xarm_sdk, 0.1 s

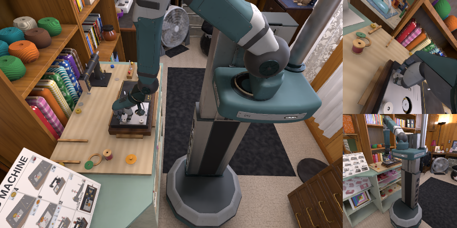R 21 -462 966, 0 -2 -100, -15 -99 2, 5, tips 12 33 124, 18 62 126, 6 45 69. Base. Camera 545 -262 1606, -66 1 -75, -2 100 2
arm.set_servo_cartesian([21.2, -462.0, 966.2, 178.8, -0.1, -8.9])
arm.set_gripper_position(49)
arm.move_thumb(11.9, 33.0, 124.3)
arm.move_index(18.0, 62.3, 126.0)
arm.move_middle(6.4, 44.6, 69.2)
base.move(0.0, 0.0, 0.0)

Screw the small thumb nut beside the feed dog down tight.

arm.set_servo_cartesian([20.9, -461.3, 966.1, 178.9, 0.1, -9.0])
arm.set_gripper_position(1)
arm.move_thumb(15.9, 32.0, 124.3)
arm.move_index(15.0, 62.3, 126.0)
arm.move_middle(6.4, 44.5, 68.3)
base.move(0.1, 0.0, 0.0)
